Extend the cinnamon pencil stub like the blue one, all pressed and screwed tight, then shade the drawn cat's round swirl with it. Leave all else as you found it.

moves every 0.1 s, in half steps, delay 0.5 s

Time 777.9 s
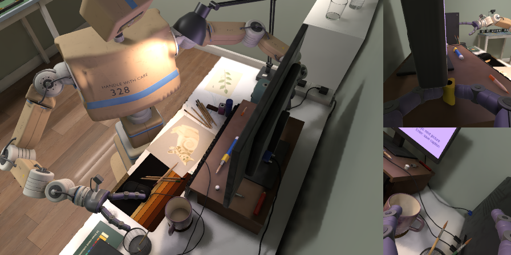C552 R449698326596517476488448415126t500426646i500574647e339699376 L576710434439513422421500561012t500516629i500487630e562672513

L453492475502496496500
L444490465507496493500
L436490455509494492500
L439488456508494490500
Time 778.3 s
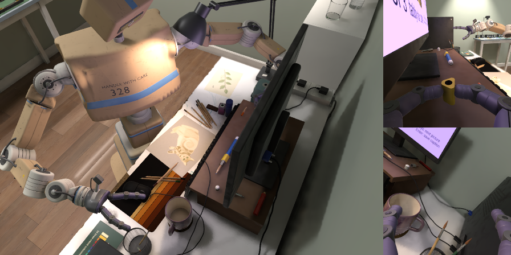C552 R449698326596517476488448415126t500426646i500574647e339699376 L566710433437509423422498563012t500516629i500487630e560675519

L451490465506494491500
L472492478506496494500
hold
hold
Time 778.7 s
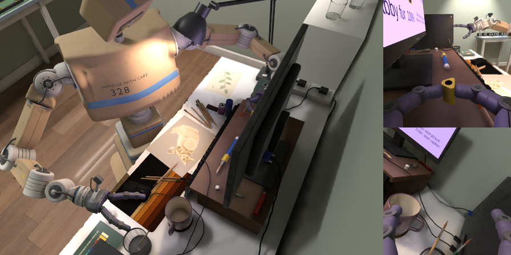C552 R449698326596517476488448415126t500426646i500574647e339699376 L556710427439513422421498561012t500516629i500487630e557681523

hold
hold
hold
L498496504
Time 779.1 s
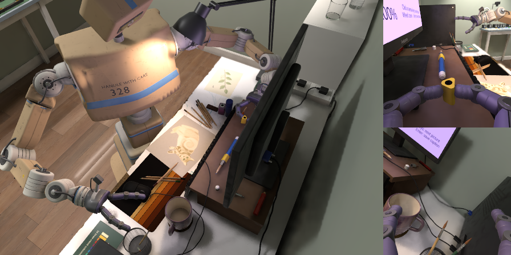C552 R449698326596517476488448415126t500426646i500574647e339699376 L546709419443521420419499558012t500516629i500487630e554686524

hold
L499496503
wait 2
L497506502
L497514502
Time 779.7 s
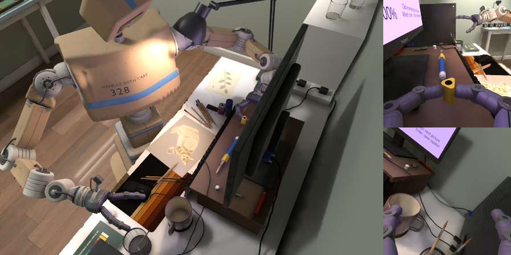C552 R449698326596517476488448415126t500426646i500574647e339699376 L547709419443521420419499558012t500516629i500487630e554686524

L497520502
L497518502
L497510502
hold
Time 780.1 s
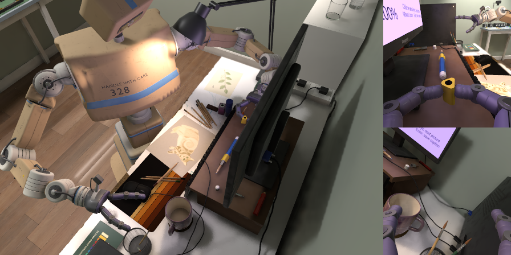C552 R449698326596517476488448415126t500426646i500574647e339699376 L547709419443521420419499558012t500516629i500487630e554686524

hold
hold
L498500501
L498502501
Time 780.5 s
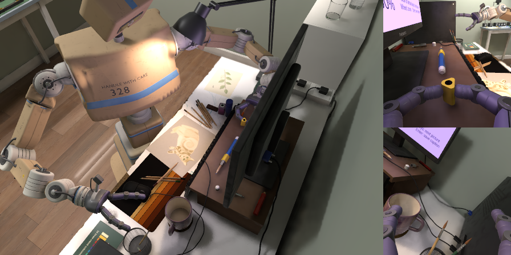C552 R449698326596517476488448415126t500426646i500574647e339699376 L547713419443521420419499558012t500516629i500487630e554687523

L498502501
L498502504
L498502504
L498496501
hold
